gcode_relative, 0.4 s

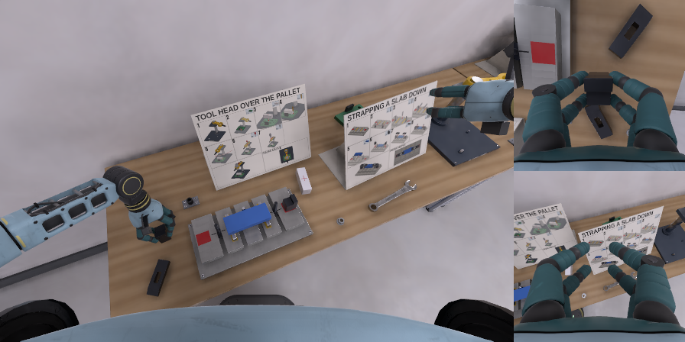R 498 -389 1269, 76 7 -64, 9 -100 0, 24, tips 19 -20 131, 19 20 131, -19 20 131, -19 -20 131. L 341 294 901, -25 -12 -96, -44 90 0, 25, tips 19 20 130, 19 -22 131, -19 -21 131, -19 20 131. Base. Head 0 57. Camera 123 0 1587, 54 0 -84, 0 -100 0

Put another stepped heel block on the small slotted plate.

T1 G91 G1 X0.1 Y-0.3 Z-0.1 A0.0 B0.0 C0.0 S23.9
T2 G91 G1 X0.1 Y-31.2 Z3.5 A-0.2 B0.1 C-24.4 S10.4
